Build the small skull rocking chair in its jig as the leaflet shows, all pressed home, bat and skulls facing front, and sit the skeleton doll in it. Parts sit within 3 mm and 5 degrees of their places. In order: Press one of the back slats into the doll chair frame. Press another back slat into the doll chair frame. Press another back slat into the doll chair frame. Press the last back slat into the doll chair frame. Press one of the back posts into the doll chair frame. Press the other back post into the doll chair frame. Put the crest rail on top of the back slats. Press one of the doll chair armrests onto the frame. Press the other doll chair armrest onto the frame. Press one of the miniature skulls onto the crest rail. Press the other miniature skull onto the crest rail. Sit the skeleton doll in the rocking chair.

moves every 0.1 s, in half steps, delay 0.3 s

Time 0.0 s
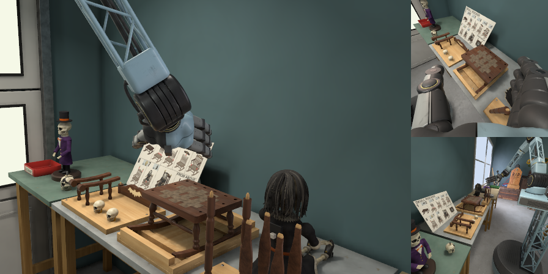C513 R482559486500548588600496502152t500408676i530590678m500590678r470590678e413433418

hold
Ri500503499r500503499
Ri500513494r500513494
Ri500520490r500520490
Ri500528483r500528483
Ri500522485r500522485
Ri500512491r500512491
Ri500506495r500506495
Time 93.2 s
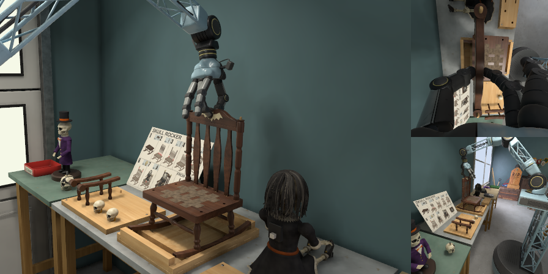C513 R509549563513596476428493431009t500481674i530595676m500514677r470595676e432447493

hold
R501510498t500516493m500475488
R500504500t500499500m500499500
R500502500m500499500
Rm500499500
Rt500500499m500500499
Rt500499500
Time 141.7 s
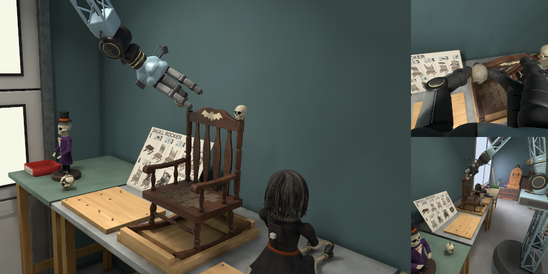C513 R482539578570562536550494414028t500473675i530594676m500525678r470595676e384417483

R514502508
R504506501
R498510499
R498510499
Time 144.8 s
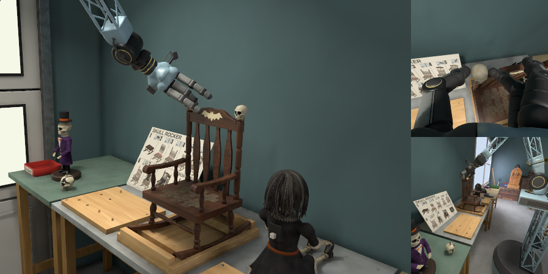C513 R487543583570562536550494414049t500463675i530606670m500535678r470607670e392421487

R499496498t500499500r500506494
R491484493i500505496
R482468491r500505496
R474454489i500501499r500505496
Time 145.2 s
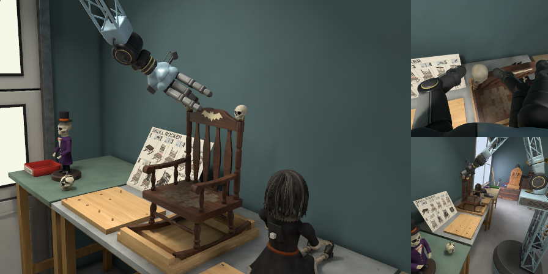C513 R487543583570562536550494414059t500458676i530623659m500540678r470621660e392421487

R475452487
R479460488r500503497
R486472492
R492488498
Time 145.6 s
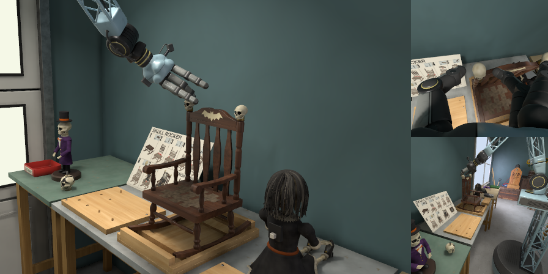C513 R483534580570562536550494414059t500458676i530624657m500540678r470623658e383417483

R498498499
hold
hold
Rt500499500m500501500
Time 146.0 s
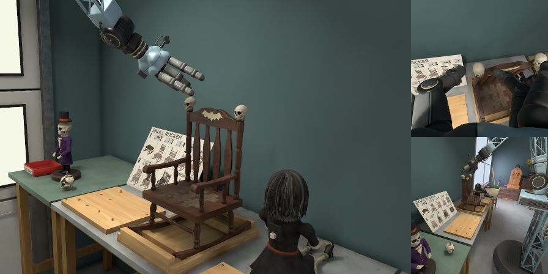C513 R481530579570562536550494414059t500457676i530625657m500540678r470625657e380415480

Rt500490503i500494505m500510503r500494505
Rt500472505i500482513m500522504r500482513
Rt500462503i500473518m500539502r500472518
Rt500460498i500473516m500538498r500472516
Rm500524497
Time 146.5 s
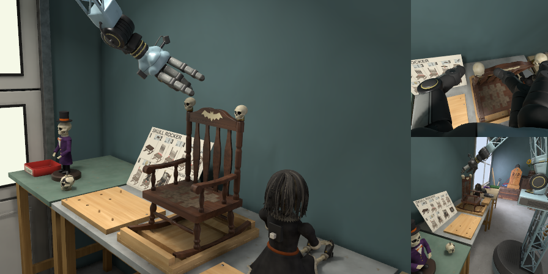C513 R481530579570562536550494414078t500448679i530618662m500550681r470618662e380415480

Rt500484495i500490504m500514496
Rt500493497
Rm500504499
R502500499500498500500t500501499i500498500m500498500r500497500
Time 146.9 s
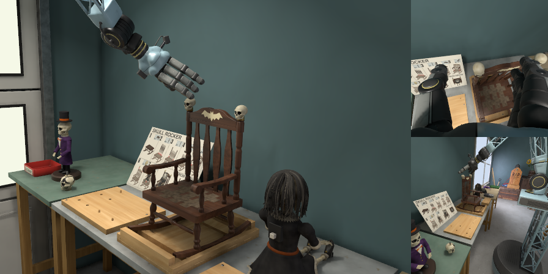C513 R481530579570562536550494414152t500410677i530592678m500586679r470592678e380415480

R505500489498492501500t500505500i500495500m500493500r500494500
R511498474495486503500t500509500i500492500m500490500r500491500
R517498461493478504500t500510500i500490500m500490500r500490500
R518498457493474504500t500508500i500496500m500496500r500495500
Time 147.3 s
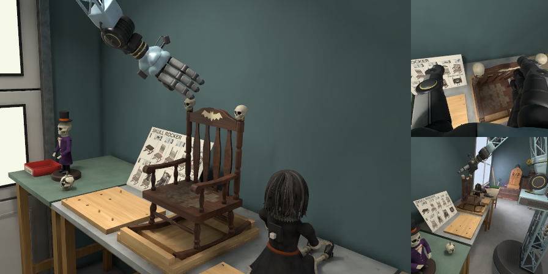C513 R481531578569562537552493415152t500410676i530588678m500586678r470587678e379415480

R513500470495480503500t500502500i500496500m500497500r500496500
R507500483497490503500t500500499i500497500
R504500493498494501500t500501500
R504500493498494499500t500499500i500501500
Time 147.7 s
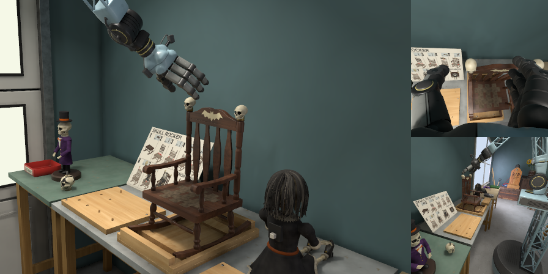C513 R484530571561566544565491425135t500420676i530579678m500578678r470578678e378414475

R505502491498494501500t500506502i500497501m500496501r500496501e495500505
R505502491499496502500t500502500i500500499m500500499r500500499e485500515
R502500492499494502500t500505500i500498500m500499500r500499500e482498518
R501500490498494501500t500499498i500502499m500502499r500502499e483498516
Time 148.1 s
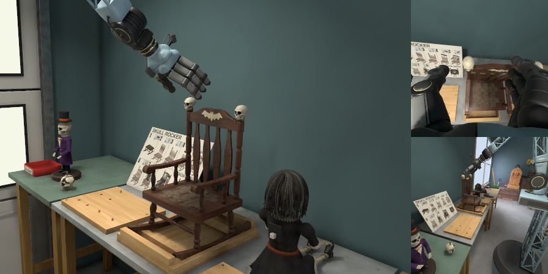C513 R485531569558567546569490428133t500420677i530577679m500576679r470576678e377414475

R505498489498496499500t500499499i500501500r500501500e489500509
R505500491498496499500e495502505
R505500491498494501500t500499500e498500501
R505500491498494501500e499500502
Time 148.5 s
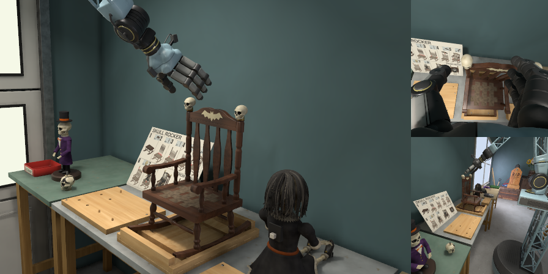C513 R486530567556568548572490431131t500422676i530576678m500576678r470576678e374414478

R511500476497486503500
R518500459493474504500
R526498445490466506500
R526500443490464506500
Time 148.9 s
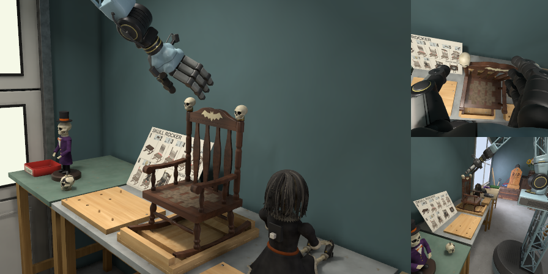C513 R487530565551570550576490436132t500421676i530577678m500577678r470576678e374414478

R526500445490464506500
R525500447490464507500
R526498445488466507500
R525500447488466505500
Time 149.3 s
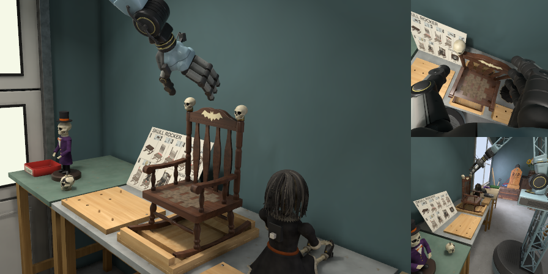C513 R492530553535575556590489459132t500421676i530577678m500577678r470576678e379414476

R525498447490464506500
R527500447490464506500
R529502448490466506500
R526500451490466506500
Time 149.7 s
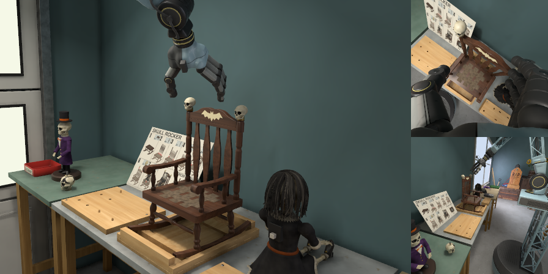C513 R496530541516581556598490485132t500421676i530577678m500577678r470576678e387417477

R528502454489464503500
R533504455489464503500
R537506458491464502500
R536506460492464500500
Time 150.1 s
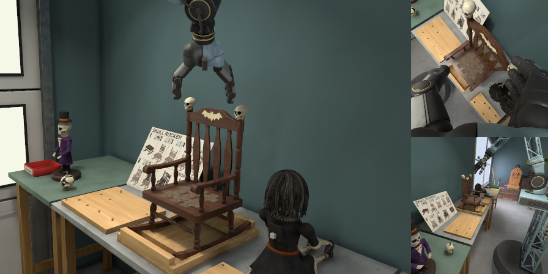C513 R502530530499586552599493513132t500421676i530577678m500577678r470576678e399422478

R537508465492464500500
R540508468492466498500
R544512471493466496500
R544512471493464496500
